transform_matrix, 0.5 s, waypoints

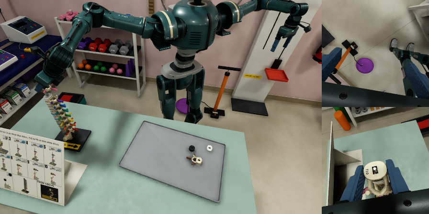R 83 -800 381, -46 -54 -71, -76 65 0, 37. L 294 469 366, 1 0 -100, 0 -100 0, 110. Base. Camera 820 -665 840, -61 36 -70, 49 87 2
right matrix: -0.457 -0.762 -0.459 0.083 -0.538 0.648 -0.539 -0.800 0.708 0.001 -0.706 0.381; gripper: 0.037
left matrix: 1.000 0.005 0.009 0.294 0.005 -1.000 -0.002 0.469 0.009 0.002 -1.000 0.366; gripper: 0.110
base: 0.000 0.000 0.000

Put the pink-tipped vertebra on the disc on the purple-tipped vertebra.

right matrix: -0.458 -0.761 -0.459 0.083 -0.538 0.648 -0.538 -0.799 0.708 0.001 -0.707 0.345; gripper: 0.031
